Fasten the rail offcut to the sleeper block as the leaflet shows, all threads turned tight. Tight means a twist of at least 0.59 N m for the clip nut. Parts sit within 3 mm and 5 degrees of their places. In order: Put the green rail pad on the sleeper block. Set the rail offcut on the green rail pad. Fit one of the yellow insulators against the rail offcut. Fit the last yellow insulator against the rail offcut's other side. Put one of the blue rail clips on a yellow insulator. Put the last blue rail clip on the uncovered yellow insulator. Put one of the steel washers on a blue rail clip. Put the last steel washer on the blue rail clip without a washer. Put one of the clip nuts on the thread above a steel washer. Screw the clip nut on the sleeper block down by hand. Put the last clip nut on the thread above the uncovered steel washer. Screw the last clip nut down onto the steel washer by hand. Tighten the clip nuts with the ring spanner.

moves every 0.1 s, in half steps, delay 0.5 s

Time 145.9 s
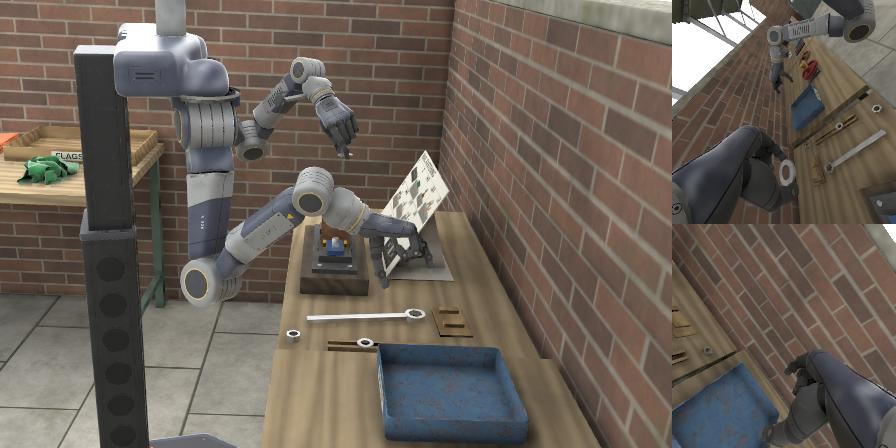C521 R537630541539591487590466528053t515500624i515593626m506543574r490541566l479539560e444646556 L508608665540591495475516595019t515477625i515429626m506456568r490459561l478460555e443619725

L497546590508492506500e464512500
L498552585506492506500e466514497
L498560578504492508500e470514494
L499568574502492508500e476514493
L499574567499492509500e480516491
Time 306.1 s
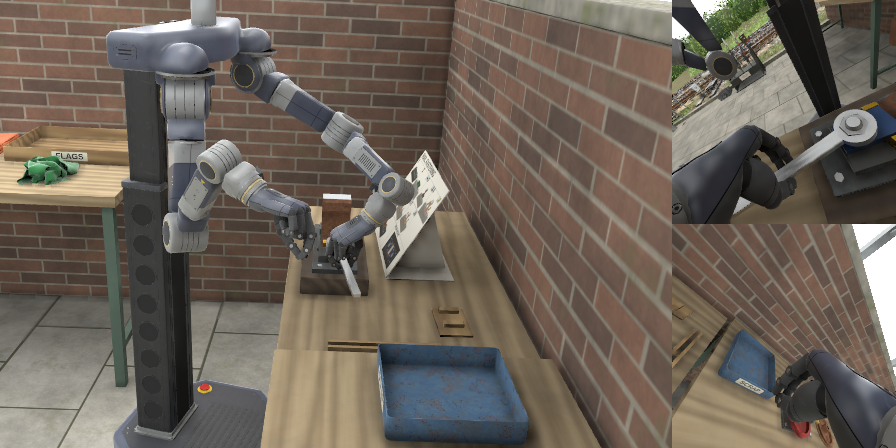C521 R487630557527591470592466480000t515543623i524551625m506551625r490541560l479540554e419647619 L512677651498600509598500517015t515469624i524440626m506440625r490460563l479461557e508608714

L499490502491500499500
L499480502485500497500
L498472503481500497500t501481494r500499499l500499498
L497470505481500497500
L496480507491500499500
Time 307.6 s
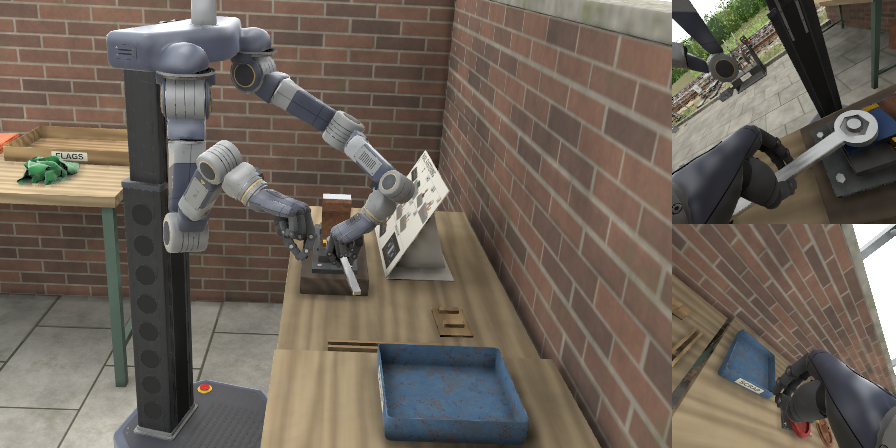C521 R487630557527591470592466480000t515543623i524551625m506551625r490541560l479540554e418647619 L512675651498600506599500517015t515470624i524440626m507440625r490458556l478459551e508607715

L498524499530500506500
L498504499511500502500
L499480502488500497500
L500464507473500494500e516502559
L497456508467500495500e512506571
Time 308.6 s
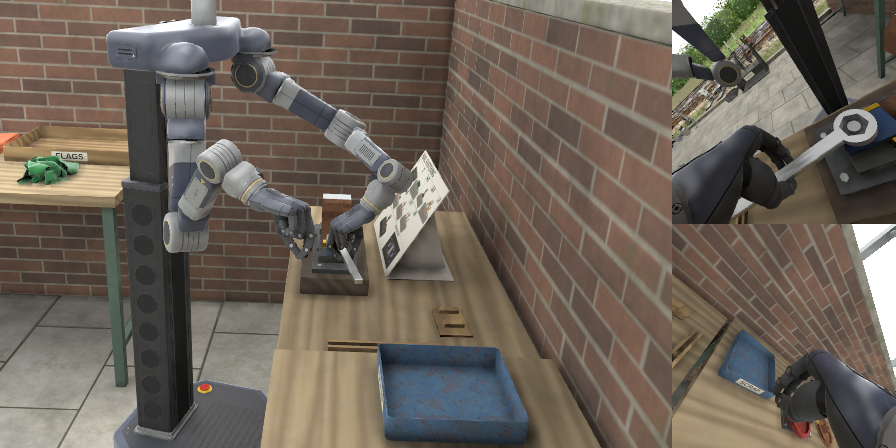C521 R487630558527591470592466480000t515543623i524551625m506551625r490541560l479540554e418647619 L512669651501600495598500518015t515470624i524440626m507440625r490458556l478459551e510607722

L499492502502500501500e502494497
L499496502
hold
hold
hold
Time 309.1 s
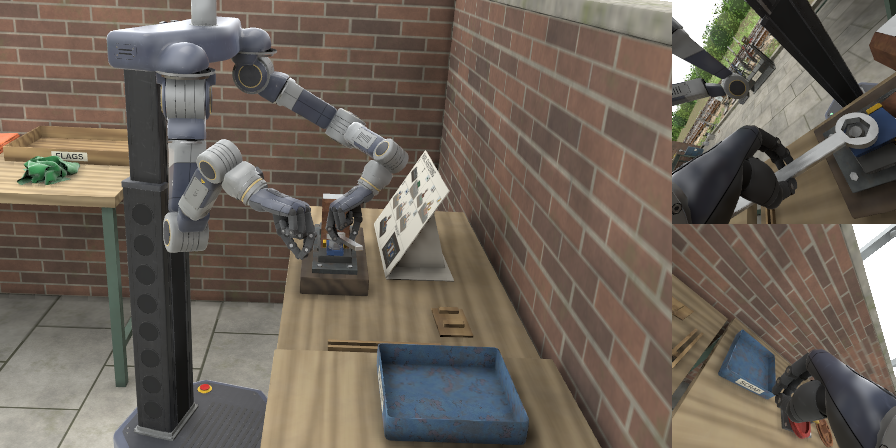C521 R487630558527591470592466480000t515543623i524551625m506551625r490541560l479540554e419647619 L511660653504598479598500518015t515470624i524440626m507440625r490458556l478459551e510609736

L498490503
L498482503
L499474502
L499468502
L496466502
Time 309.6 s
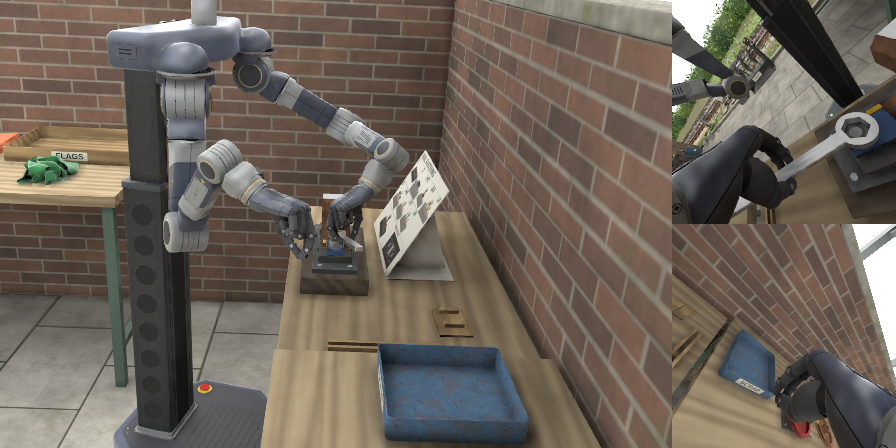C521 R487630557527591470592466480000t515543623i524551625m506551625r490541560l479540554e418647619 L511660653504598480598500518015t515470624i524440626m507440625r490458556l478459551e510609735

L496468502
L498474503
L499480502
L499486502
hold
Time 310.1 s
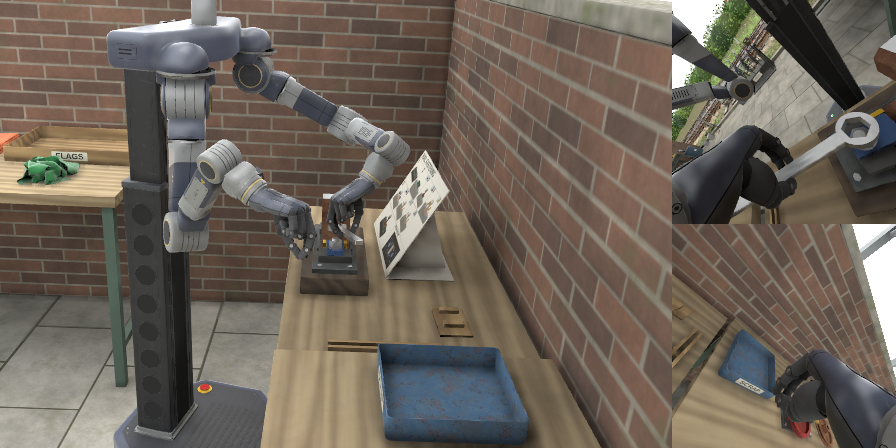C521 R487630557527591470592466480000t515543623i524551625m506551625r490541560l479540554e418647619 L512655653504598480598500518015t515470624i524440626m507440625r490458556l478459551e511607736

hold
hold
B500498500
B500493500
B500485500
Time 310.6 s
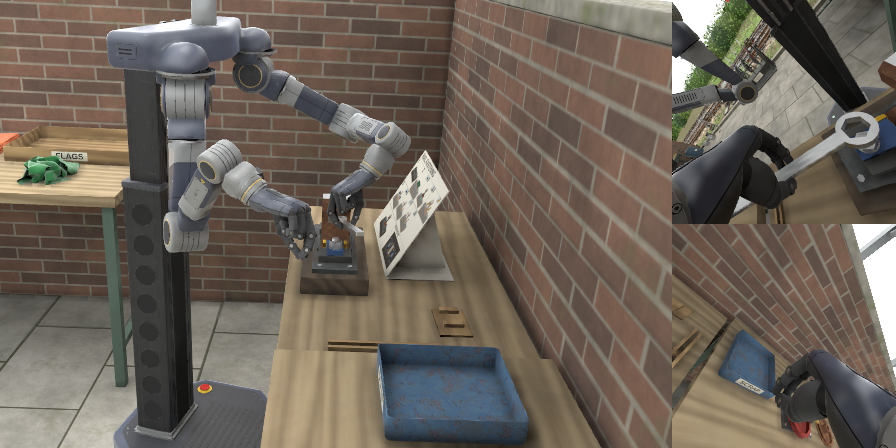C521 R487630557527591470592466480000t515543623i524551625m506551625r490541560l479540554e418647619 L511650653503598480598500518015t515470624i524440626m507440626r490458556l478459551e512605736

B499476500
B499468499
B499461499
B500456499
B499450500
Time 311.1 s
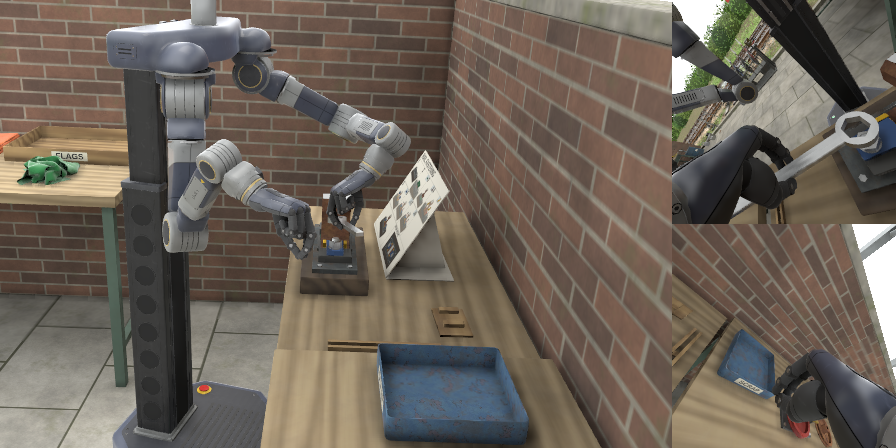C521 R487630556527591469592466480000t515543623i524551625m506551625r490541560l479540554e418647618 L511650652503598479598500518015t515470624i524440626m507440625r490458556l478459551e512605735

B499446499
B499442499
B499440499
B499438499
B499437499
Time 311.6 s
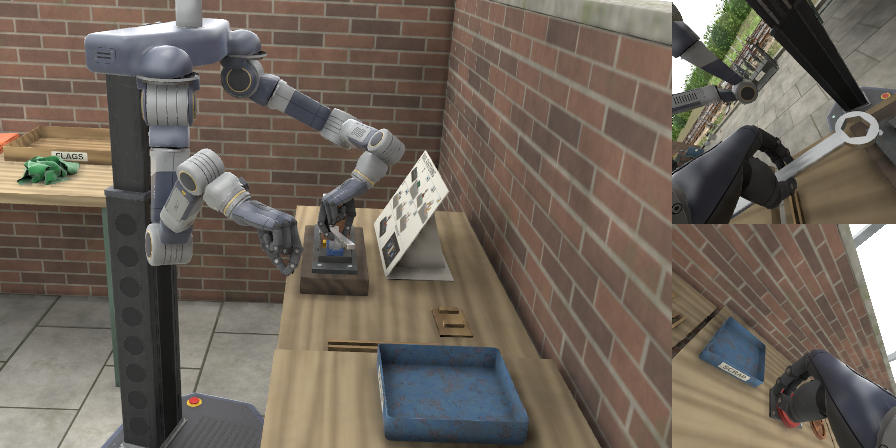C521 R481630536527591469592466480000t515543623i524551625m506551625r490541560l479540554e413647600 L505650631503598479598500517015t515470624i524440626m507440625r490458556l478459551e507605716

B498437499
B498439499
B499441499
B499445499
B499449499
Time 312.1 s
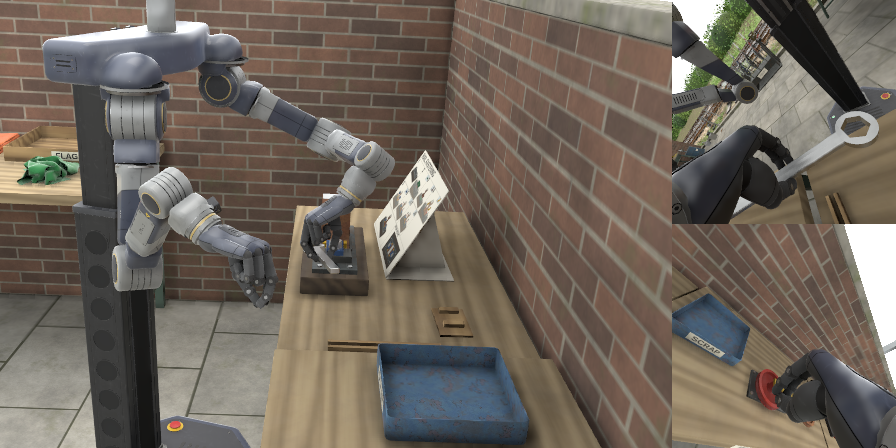C521 R470630500527591469592466480000t515543623i524551625m506551625r490541560l479540554e402647562 L495650595503598480599500517015t515470624i524440626m507440626r490458556l478459551e497605678

B499455500
B499461500
B499468499
B500475499
B500482500
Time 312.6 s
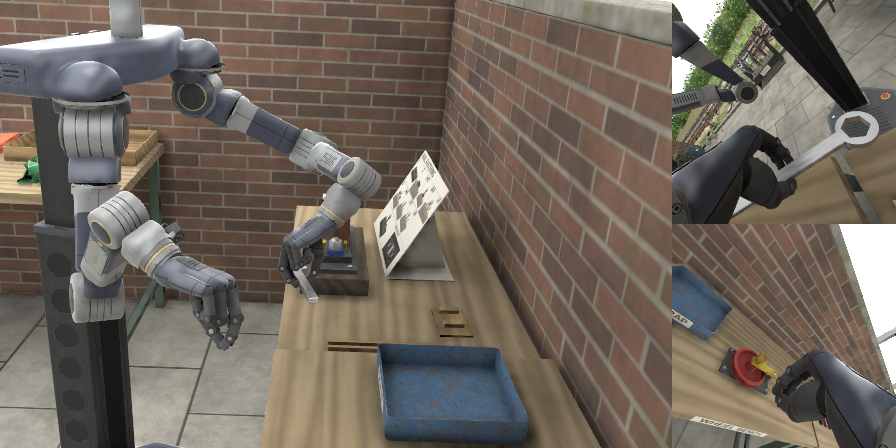C521 R461630471527591470592466479000t515543623i524551625m506551625r490541560l479540554e395647536 L487650566503598480599500517015t515470624i524440626m507440626r490458556l478459551e489605652

B500490500
hold
hold
hold
hold
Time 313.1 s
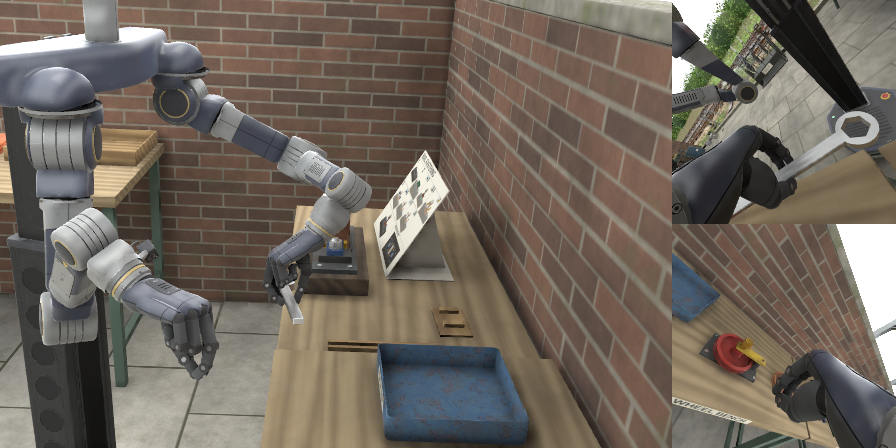C521 R456630453527591470592466479000t515543623i524551625m506551625r490541560l479540554e389647517 L482650548503598480599500517015t515470624i524440626m507440626r490458556l478459551e484606633

hold
L499492502500494500500
L502486508501486503500
L504478515501476506500
L507476519500468507500
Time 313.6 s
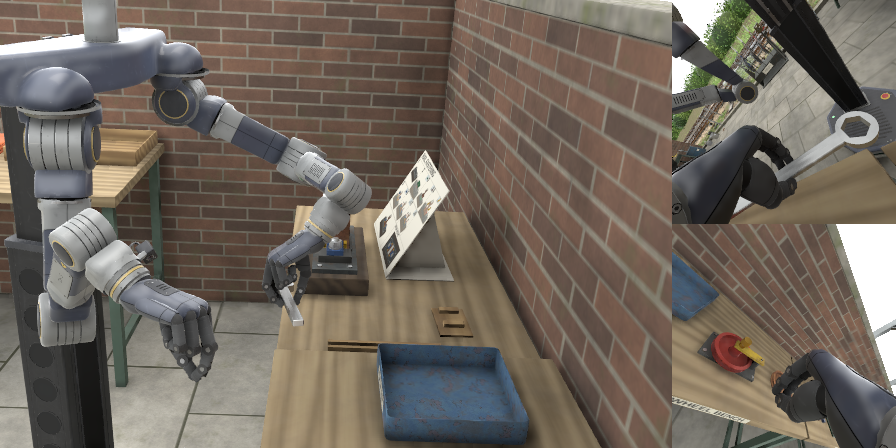C521 R456630453527591469592466479000t515543623i524551625m506551625r490541560l479540554e388647514 L482650548503598479599500517015t515470624i524440626m507440625r490458556l478459551e483605630

L509478523500466507500
R498498503 L510480524500466507500
L512482525500464507500e489508545
L513486528500464507500e486508546
L513488528500466507500e483512544
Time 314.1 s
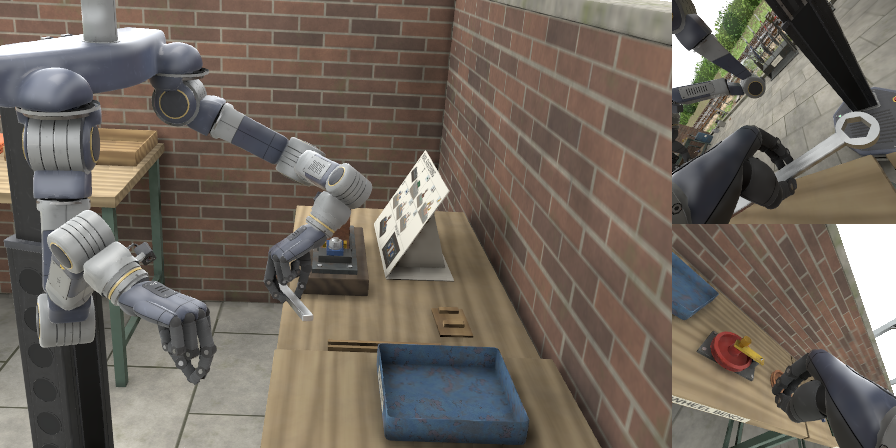C521 R456630452527591469592466479000t515543623i524551625m506551625r490541560l479540554e388647514 L482648549503598481595503530015t515470624i524440626m507440626r490458556l478459551e483606633

L513490528500466507500e482512541
L514492529501464506500
L514492529501464506500
L513492528501466506500
L513494528501466506500
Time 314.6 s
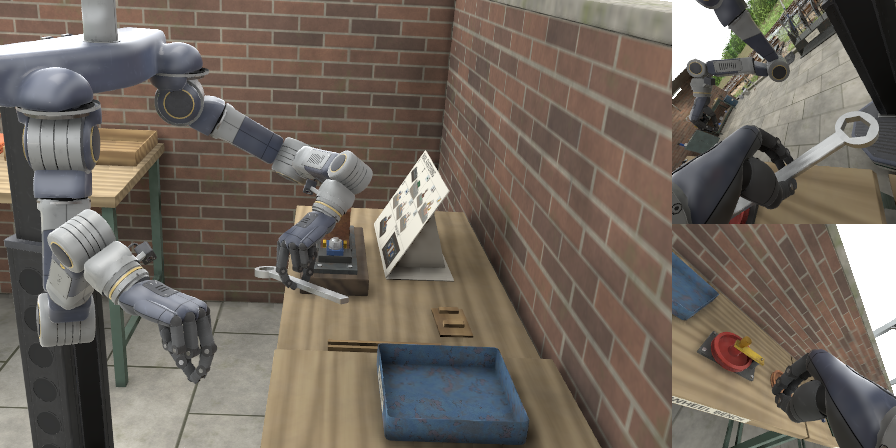C521 R456630452527591469592466479000t515543623i524551625m506551625r490541560l479540554e388647514 L486644555503598482579509560015t515470624i524440626m507440625r490458556l478459551e479610645

L514496529501464506500
L514496529501464506500e475510534
L512496529501466506500e476506532
L513496528501466506500e473508530
L513496528501464506500e473510525
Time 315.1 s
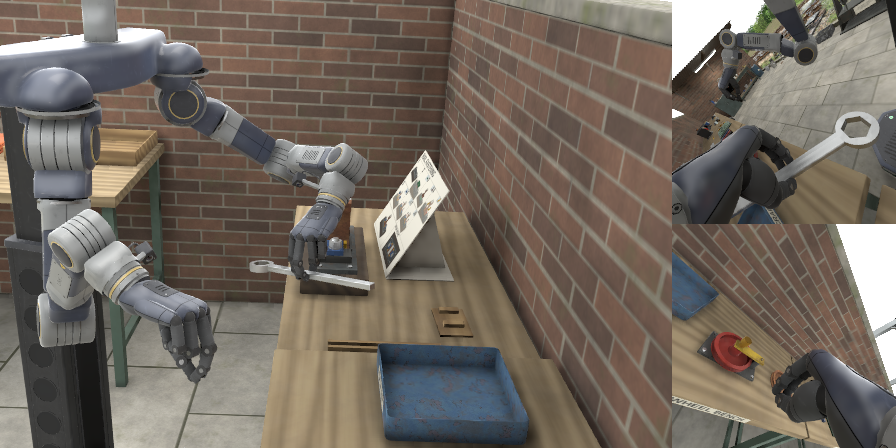C521 R456630452527591469592466479000t515543623i524551625m506551625r490541560l479540554e388647514 L491643563503599483554513583015t515470624i524440626m507440625r490458556l478459551e473614656

L513498528501464506500e472510524
L515500527501464506500e473510523
L515500527501466506500e474510521
L513498528499466504500e473510518
L513500528502464504500e474510517
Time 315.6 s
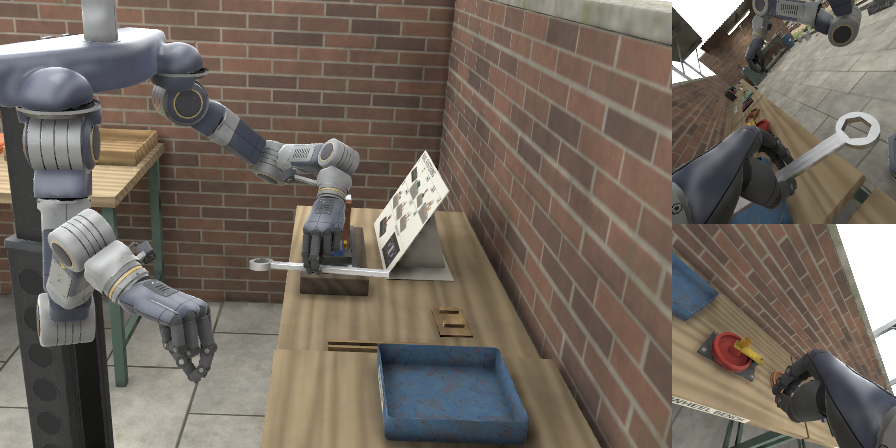C521 R456630452527591469592466479000t515543623i524551625m506551625r490541560l479540554e388647514 L495643572502599485518514597015t515470624i524440626m507440625r490458556l478459551e464618667

L513500528502464504500e477508513
L513500528501466506500e476508510
L514502526501466506500e477510509
L514504526502464504500e478510507
L513502528502464504500e479512505
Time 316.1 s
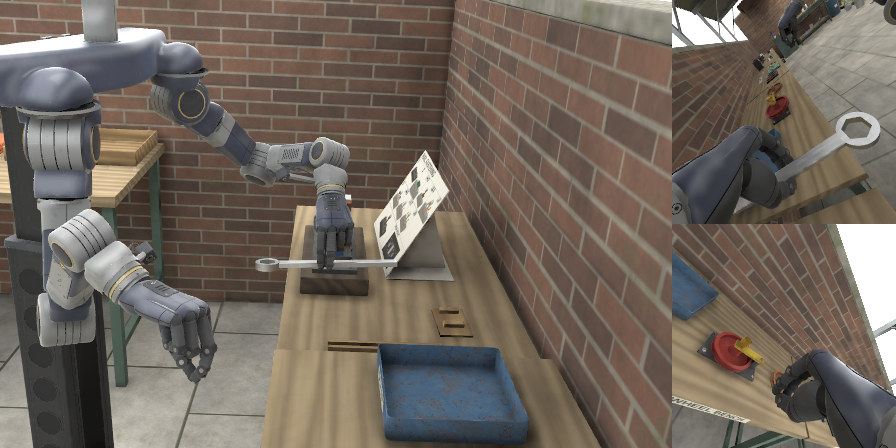C521 R456630452527591469592466479000t515543623i524551625m506551625r490541560l479540554e388647514 L500644578502599486487514598015t515470624i524440626m507440626r490458556l478459551e457620671

L513502528501464503500e479512503
L514504526501464503500e480512501
L512504525502466504500e485512497
L511504527502466504500e486512495
L512504525501464506500e487512494
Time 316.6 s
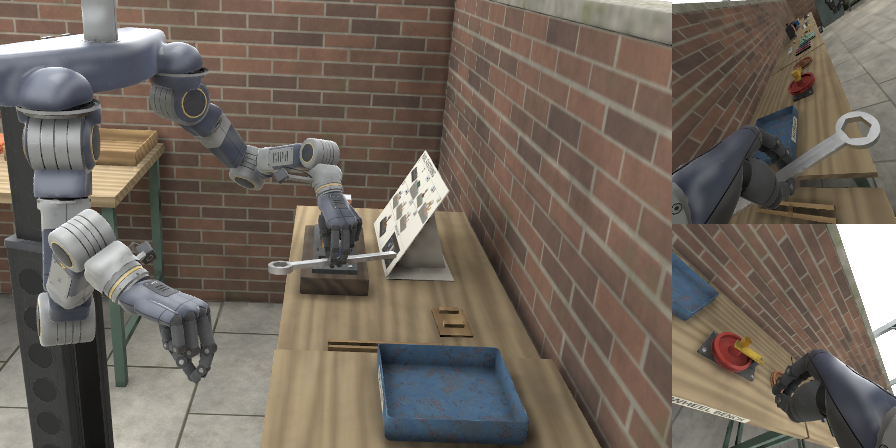C521 R456630452527591469592466479000t515543623i524551625m506551625r490541560l479540554e388647514 L504646587501599488451511586015t515470624i524440626m507440626r490458556l478459551e448624674

L514506526502464504500i498509497m499510495e488512492
L512508525502464504500e490514491
L512508525502464504500e491514489
L512506525501464503500e492512487
L512508525501466503500e495512487
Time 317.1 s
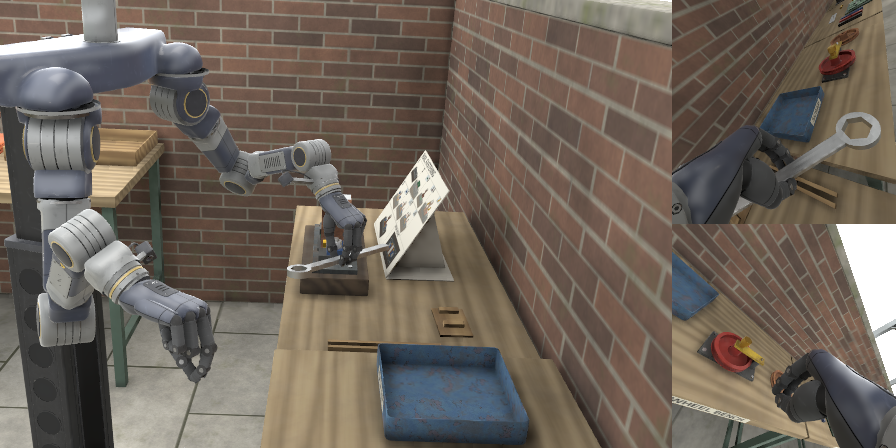C521 R456630452527591469592466479000t515543623i524551625m506551625r490541560l479540554e388647514 L508648594501599490424508565015t514470624i524441626m507440626r490458556l478459551e443628673

L510510524502466504500e497512486
L510510524503464502500e501510484
L510510524503464502500e503510485
L512510525502464504500e504510483
L512512525501464503500e506508484
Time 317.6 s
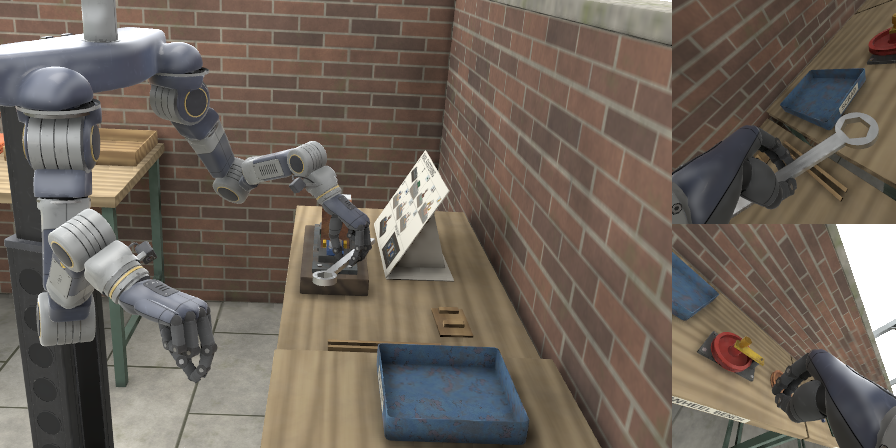C521 R456630452527591469592466479000t515543623i524551625m506551625r490541560l479540554e388646515 L512651600501600491408505538015t515470624i523440626m506440625r490458556l478459551e440631670

L510512524502464501500e507506486
L510512521503466502500e508504484
L510514521502466504500e511502483
L510516521501464503500e513504485
L512516522502464501500e514504486
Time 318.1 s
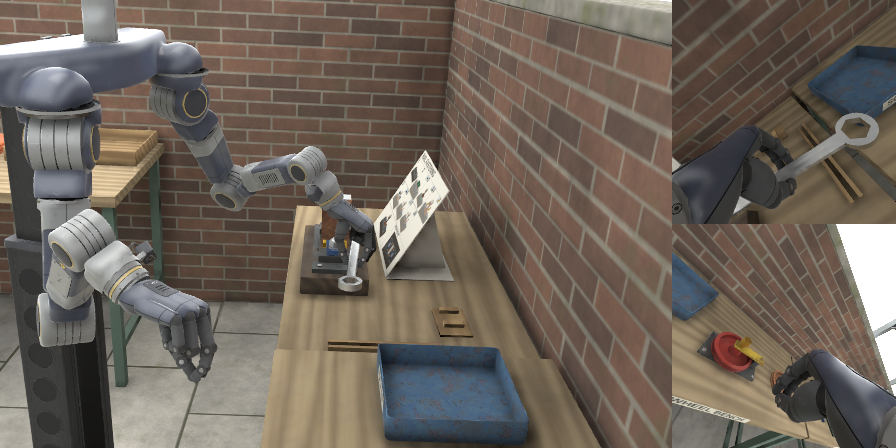C521 R456630452527591469592466479000t515543623i524551625m506551625r490541560l479540554e388647514 L516655607500600493400501504015t515470624i523440626m506440625r490458556l478459551e440635666

L510516521503464502500e516500484
L508516520503464502500e517498485
L508516520502464501500e517500485
L509518518502464501500e518500483
L508520517502464501500e520498485
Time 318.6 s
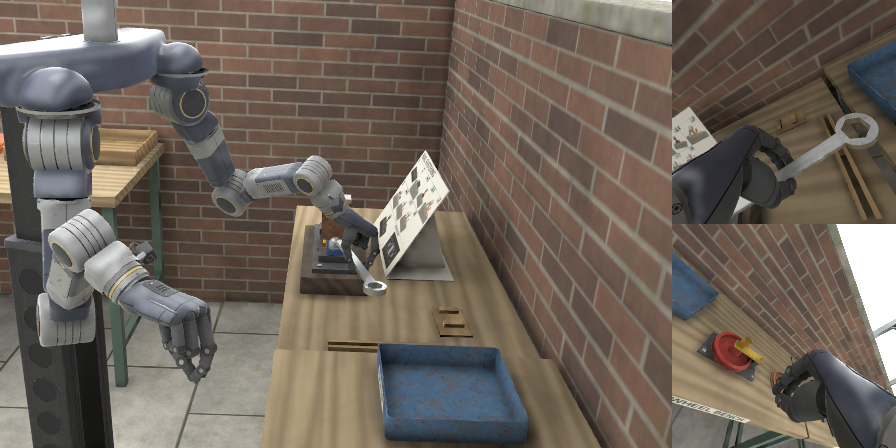C521 R456630452527591469592466479000t515543623i524551625m506551625r490541560l479540554e388647514 L520661614500600494406499467015t515470624i523440626m506440625r490458556l478459551e442637661

L508520517502464501500e520496485
L508520517502466501500e521496483
L507520514502466501500e522494481
L505522513502464501500e523494480
L504524512502464501500e523494480
